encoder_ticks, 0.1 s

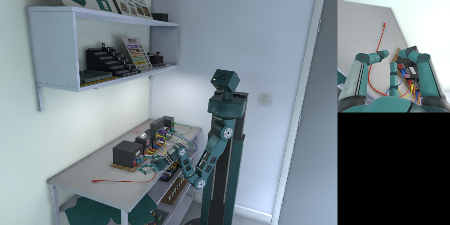R joints 42 20 138 0 -100 81, 372 -388 962, 9 -94 -33, -86 -25 46, 29, tips 0 -23 153, 20 11 153, -20 11 152. Torso joints 520. Base. Camera 1461 218 1671, -88 -36 -30, -39 92 4
2528,2270,3613,2050,908,2966,29,0,-23,153,20,11,153,-20,11,152,520,0,0,2048

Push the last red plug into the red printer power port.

2533,2269,3618,2055,905,2966,29,0,-24,153,19,11,153,-20,11,153,520,30,0,2048
